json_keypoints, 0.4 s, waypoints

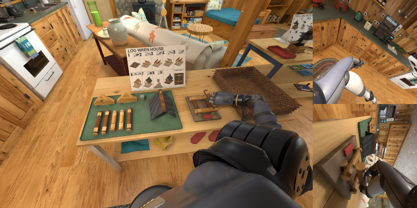R 344 -649 73, 72 -31 -61, 47 88 10, 11, tips 15 28 124, 15 64 125, 7 45 62, -11 43 56, -22 41 51. L 485 384 507, 89 -7 -45, 6 -96 28, 96, tips 15 12 123, 21 -106 124, 4 -106 125, -13 -107 122, -28 -104 102. Base. Head -36 48. Camera 134 -76 621, 53 -37 -76, -58 -81 -1
{"right": {"points": [257.5, -611.4, 146.9, 337.0, -662.9, 71.5, 351.7, -635.3, 74.8], "thumb": [14.6, 28.2, 124.0], "index": [15.1, 63.8, 125.1], "middle": [6.8, 45.5, 62.3], "ring": [-10.6, 42.7, 55.7], "little": [-22.0, 41.5, 51.1]}, "left": {"points": [378.0, 392.5, 560.4, 488.7, 328.5, 522.7, 481.2, 439.7, 490.5], "thumb": [15.0, 12.0, 123.1], "index": [21.1, -105.7, 124.2], "middle": [4.0, -106.2, 125.3], "ring": [-12.5, -106.9, 121.5], "little": [-28.1, -104.4, 102.2]}, "base": [0.0, 0.0, 0.000], "head": [-0.623, 0.839]}

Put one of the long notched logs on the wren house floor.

{"right": {"points": [258.7, -610.2, 132.1, 340.9, -657.7, 58.0, 350.2, -640.1, 59.8], "thumb": [15.8, 43.5, 119.9], "index": [17.5, 48.2, 120.2], "middle": [6.8, 45.5, 62.2], "ring": [-10.8, 43.0, 55.3], "little": [-21.4, 41.0, 51.6]}, "left": {"points": [377.8, 392.5, 560.6, 488.5, 328.5, 522.7, 481.0, 439.7, 490.7]}, "base": [0.2, 0.0, 0.000]}
